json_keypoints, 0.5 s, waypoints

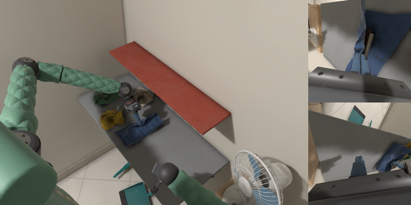R 550 85 124, 23 43 -87, -54 80 25, 0. L 639 443 77, 4 -61 -79, -4 79 -61, 2. Base. Camera 208 -330 1164, 39 57 -72, 82 -57 0
{"right": {"points": [523.0, 33.7, 228.4, 555.8, 77.3, 121.0, 545.0, 93.4, 126.1]}, "left": {"points": [633.8, 515.7, 172.4, 638.1, 451.2, 70.8, 639.1, 433.8, 84.2]}, "base": [0.0, 0.0, 0.000]}

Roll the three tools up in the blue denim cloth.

{"right": {"points": [523.0, 33.7, 228.3, 555.8, 77.3, 121.0, 545.0, 93.4, 126.1]}, "left": {"points": [633.7, 556.7, 114.8, 639.3, 472.0, 29.4, 640.1, 458.1, 45.9]}}
